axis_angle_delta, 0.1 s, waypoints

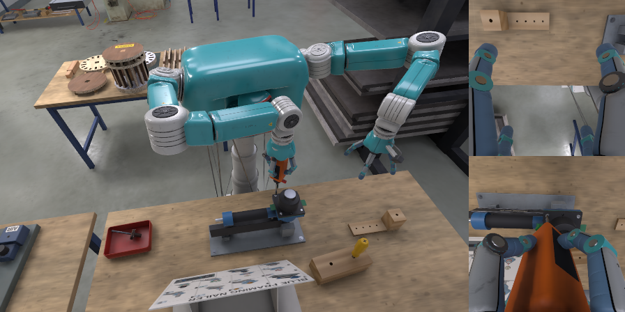R 346 25 348, 0 0 -100, 76 66 1, 35, tips 0 -23 122, 24 0 122, 0 25 122, -24 0 122. L 382 327 322, 0 1 -100, 63 -77 0, 126, tips 0 73 123, 73 0 123, 0 -73 123, -73 0 123. Base. Camera 822 -202 962, -67 13 -73, 23 97 -5

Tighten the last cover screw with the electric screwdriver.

right position: 0.0 0.0 -0.6; rotation: -0.63 0.78 -0.09 0.3; gripper: 2.0; thumb: 0.0 3.1 -2.1; index: -4.3 -0.4 -3.5; middle: 0.1 -4.1 -3.1; ring: 4.1 -0.4 -3.1
left position: 0.0 0.0 0.0; index: 0.0 0.0 0.0; middle: 0.0 0.0 0.0; ring: 0.0 0.0 0.0
base: 0.0 0.0 0.0
